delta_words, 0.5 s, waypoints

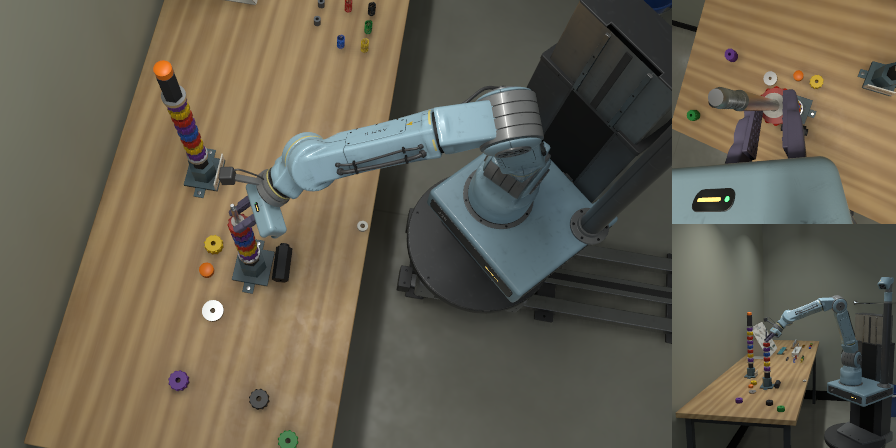R -169 1201 456, -71 66 -24, -30 1 95, 22. Base. Camera 2211, 1 94 34, 100 -1 0

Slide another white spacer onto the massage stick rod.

R up 1 away 4 tipaway 0 open 10 B500500500
